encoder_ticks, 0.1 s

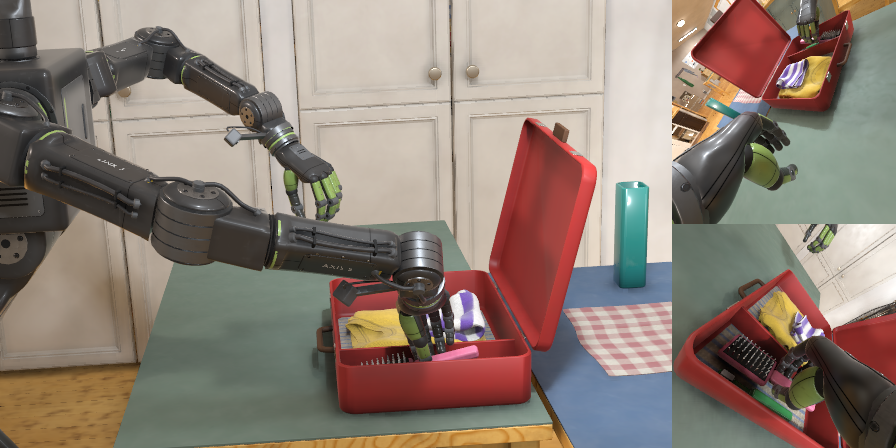R joints 70 31 -81 40 123 -66 -102, 609 -223 57, 19 7 -98, -4 100 7, 16, tips 15 30 125, 22 62 125, 4 61 125, -13 60 121, -28 58 109. L joints 104 71 -123 115 78 -30 6, 457 256 145, 8 -1 -100, -75 66 -6, 30, tips 15 -24 124, 21 -69 125, 4 -70 125, -12 -70 122, -28 -72 109. Torso joints 418. Base. Camera 456 -1635 672, 2 96 -28, 100 -4 -5
2839,2401,1130,2504,3452,1295,887,16,15,30,125,22,62,125,4,61,125,-13,60,121,-28,58,109,3229,2855,654,3360,2939,1705,2121,30,15,-24,124,21,-69,125,4,-70,125,-12,-70,122,-28,-72,109,418,0,0,2048

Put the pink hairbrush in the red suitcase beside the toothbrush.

2832,2392,1134,2485,3452,1295,873,2,16,56,116,21,47,120,5,55,123,-12,56,120,-28,58,109,3229,2855,654,3360,2938,1705,2121,30,15,-24,124,21,-70,125,4,-70,126,-12,-70,121,-27,-72,109,418,0,0,2048
